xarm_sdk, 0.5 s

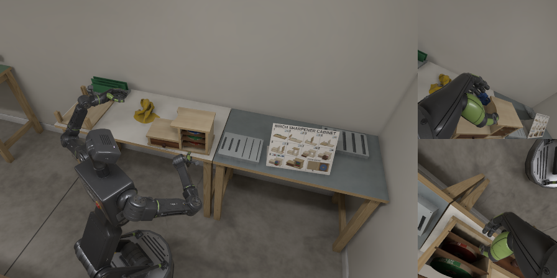R 581 30 89, 81 55 -20, -17 -10 -98, 25, tips 15 27 124, 24 67 126, 6 67 125, -10 40 66, -21 39 59. L 399 408 459, 67 -69 -26, -72 -69 -2, 60, tips 15 -10 124, 21 -85 126, 4 -84 126, -13 -85 122, -28 -87 109. Base. Camera -210 -949 1528, 49 50 -71, 72 -69 1
right.set_servo_cartesian([581.3, 30.4, 89.1, -101.6, 0.8, -56.0])
right.set_gripper_position(225)
right.move_thumb(14.6, 26.6, 124.3)
right.move_index(23.8, 67.1, 125.8)
right.move_middle(6.1, 67.1, 125.2)
right.move_ring(-9.7, 40.0, 66.2)
right.move_little(-21.5, 38.7, 59.4)
left.set_servo_cartesian([399.2, 408.0, 459.5, -176.7, -74.7, -49.1])
left.set_gripper_position(528)
left.move_thumb(15.2, -9.9, 124.3)
left.move_index(21.2, -84.7, 125.8)
left.move_middle(4.2, -84.4, 125.6)
left.move_ring(-12.7, -84.9, 122.0)
left.move_little(-27.7, -86.7, 108.8)
base.move(0.0, 0.0, 0.0)

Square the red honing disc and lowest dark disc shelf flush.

right.set_servo_cartesian([570.6, 24.0, 92.8, -101.7, 0.9, -55.9])
right.set_gripper_position(228)
right.move_thumb(14.7, 26.8, 124.2)
right.move_middle(6.1, 67.2, 125.2)
right.move_ring(-10.4, 40.7, 65.8)
right.move_little(-21.3, 38.7, 59.5)
left.set_servo_cartesian([399.7, 408.7, 458.9, -176.7, -74.7, -49.1])
left.set_gripper_position(530)
left.move_thumb(15.2, -9.6, 124.3)
left.move_middle(4.3, -85.1, 125.6)
left.move_ring(-12.7, -85.1, 122.0)
left.move_little(-27.8, -86.6, 108.8)
base.move(0.1, -0.2, 0.0)
